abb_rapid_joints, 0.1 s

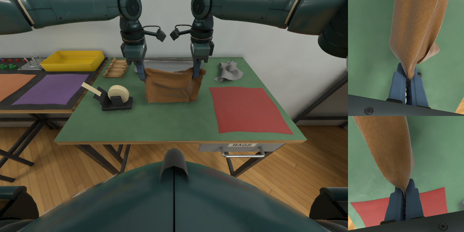R joints 110 16 -108 68 112 -86 -42, 553 -85 955, 1 0 -100, 100 0 1, 3. L joints 112 24 -109 77 111 -84 -41, 539 123 957, 3 0 -100, -100 1 -3, 4. Torso joints 303. Base. Head 0 50. Camera 107 0 1227, 64 0 -77, 0 -100 0
T_ROB_R: MoveAbsJ [110.0,15.9,-108.2,67.9,112.0,-86.0,-42.0], vmax, fine, tool0;
T_ROB_R: g_MoveTo 3.2;
T_ROB_L: MoveAbsJ [112.2,24.0,-109.2,77.5,110.5,-84.2,-41.0], vmax, fine, tool0;
T_ROB_L: g_MoveTo 3.7;
Set_torso [303.1];
Set_base [0.0,0.0,0.0];
Set_head [0.0,50.0];

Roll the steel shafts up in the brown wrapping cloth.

T_ROB_R: MoveAbsJ [110.5,17.1,-108.3,71.0,111.2,-84.8,-40.2], vmax, fine, tool0;
T_ROB_R: g_MoveTo 4.4;
T_ROB_L: MoveAbsJ [112.7,24.9,-109.3,79.9,109.8,-83.4,-39.6], vmax, fine, tool0;
T_ROB_L: g_MoveTo 0.0;
Set_head [0.2,49.9];
